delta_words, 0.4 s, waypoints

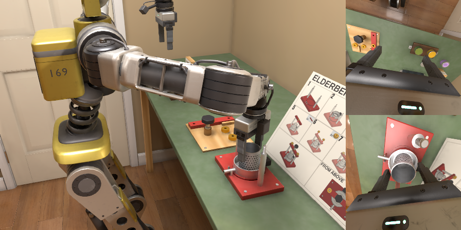R 211 531 775, 1 100 0, 72 0 69, 74. L -37 323 1229, 0 100 0, -28 0 96, 110. Base. Camera 1417, -1 46 89, 100 3 0

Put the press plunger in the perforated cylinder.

R right 1 up 45 near 8 ccw 1 L right 0 B500500500
